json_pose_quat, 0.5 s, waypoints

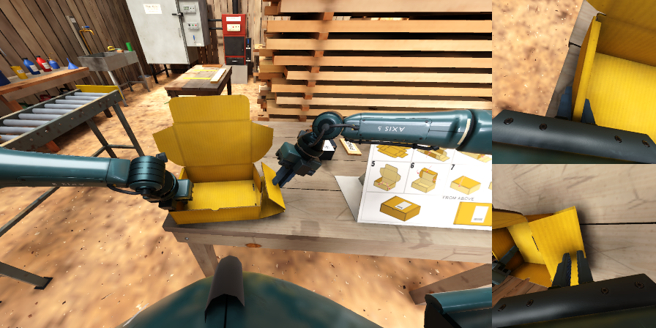R 444 -137 75, 1 44 -90, -2 -90 -44, 12. L 443 167 18, 38 -2 -93, -3 -100 1, 9. Base. Camera 112 -8 446, 75 -6 -66, -9 -100 0
{"right": {"position": [0.444, -0.137, 0.075], "rotation": [0.226, -0.974, 0.013, -0.002], "gripper": 0.012}, "left": {"position": [0.443, 0.167, 0.018], "rotation": [0.007, 0.981, -0.012, 0.192], "gripper": 0.009}, "base": [0.000, 0.000, 0.000]}

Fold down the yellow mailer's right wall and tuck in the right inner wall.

{"right": {"position": [0.445, -0.083, 0.095], "rotation": [0.205, -0.979, 0.013, 0.000], "gripper": 0.054}, "left": {"position": [0.444, 0.165, 0.014], "rotation": [0.008, 0.980, -0.012, 0.197], "gripper": 0.007}}
